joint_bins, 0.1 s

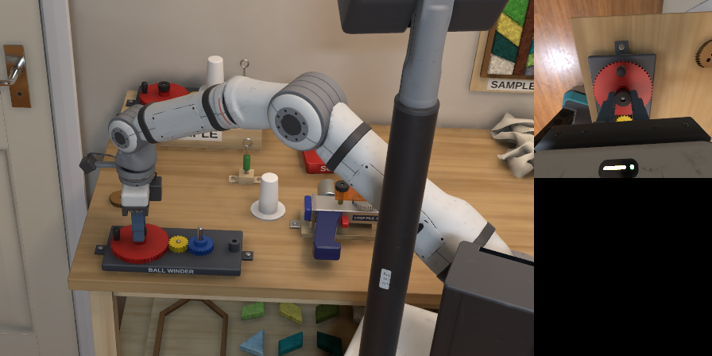R joints -81 55 65 0 60 -34, 163 682 56, 0 0 -100, 90 43 0, 25. Torso joints 488. Camera -975 -23 1111, 76 30 -57, 39 -92 4

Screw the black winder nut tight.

128 128 128 128 128 171 0 128
